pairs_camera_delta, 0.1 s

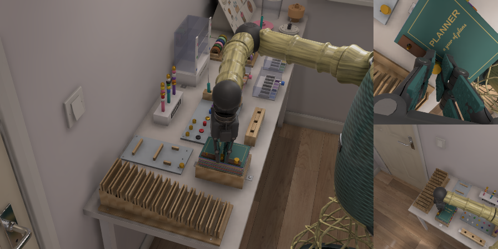R 112 94 1415, -1 77 64, 100 -1 3, 13. Base. Camera 1091, 1 -77 -64

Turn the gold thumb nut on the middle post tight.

position x=+0 y=+1 z=+1 rotation rx=+0.0 ry=-0.2 rz=-0.2 grip=-13 | base forward=+0 left=+0 turn_left=+0.0
